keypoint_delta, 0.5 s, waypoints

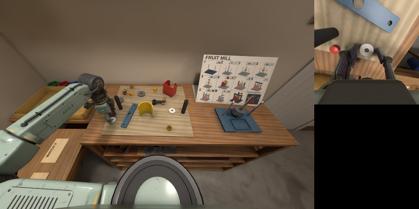R -263 504 342, 0 100 -1, 22 -1 -98, 56. Base. Head 0 49. Camera 1338, 0 75 66, 100 0 0

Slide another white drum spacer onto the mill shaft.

R499506499506500477494500527 B500500500 E501499
